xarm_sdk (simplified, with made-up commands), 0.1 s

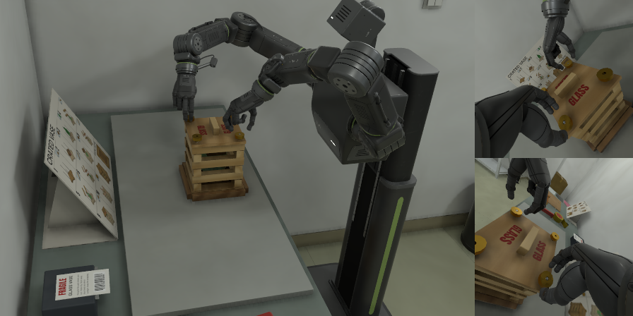R 527 -103 1066, 0 0 -100, 27 96 0, 36, tips 13 15 104, 20 64 105, 5 64 105, -8 34 55, -18 33 50. L 404 21 1079, 0 0 -100, -98 18 0, 37, tips 12 -15 104, 20 -64 105, 5 -64 105, -8 -34 55, -18 -33 50. Base. Camera 770 1274 1788, -24 -82 -53, -97 25 5
right.set_servo_cartesian([527.2, -103.0, 1065.8, -179.9, -0.2, 164.5])
right.set_gripper_position(383)
right.move_thumb(13.1, 14.8, 104.2)
right.move_index(19.8, 63.5, 105.3)
right.move_middle(4.9, 63.7, 104.8)
right.move_ring(-8.1, 34.1, 55.0)
right.move_little(-17.5, 32.6, 50.1)
left.set_servo_cartesian([404.3, 21.3, 1079.2, -180.0, 0.3, -100.1])
left.set_gripper_position(386)
left.move_thumb(12.3, -14.8, 104.1)
left.move_index(20.2, -63.6, 105.0)
left.move_middle(5.4, -64.3, 104.8)
left.move_ring(-8.3, -33.9, 55.1)
left.move_little(-17.9, -32.9, 50.2)
base.move(0.0, 0.0, 0.0)

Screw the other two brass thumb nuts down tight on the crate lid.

right.set_servo_cartesian([526.3, -102.6, 1078.1, -179.9, -0.2, 165.6])
right.set_gripper_position(382)
right.move_thumb(13.2, 14.2, 104.6)
right.move_index(19.8, 63.2, 105.3)
right.move_middle(5.0, 63.0, 104.7)
right.move_ring(-8.1, 34.0, 55.6)
right.move_little(-18.1, 32.7, 49.4)
left.set_servo_cartesian([404.0, 21.2, 1079.3, -180.0, 0.3, -100.1])
left.set_gripper_position(384)
left.move_thumb(12.5, -14.9, 104.1)
left.move_index(20.7, -64.4, 104.9)
left.move_middle(5.2, -64.4, 104.9)
left.move_ring(-8.7, -34.0, 54.5)
left.move_little(-17.5, -32.9, 50.0)
base.move(0.1, 0.1, 0.0)
